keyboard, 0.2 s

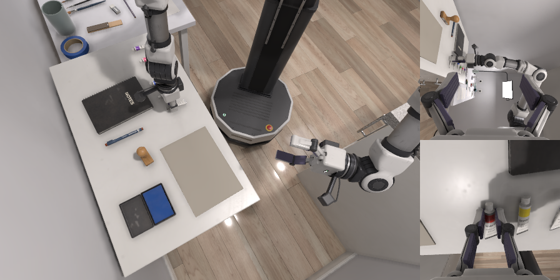R -103 737 407, 1 100 1, -45 0 89, 17. L 201 522 178, -96 1 29, -1 -100 0, 96. Camera 753, 4 94 35, 100 -5 0

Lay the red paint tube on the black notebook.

R> r23 x3
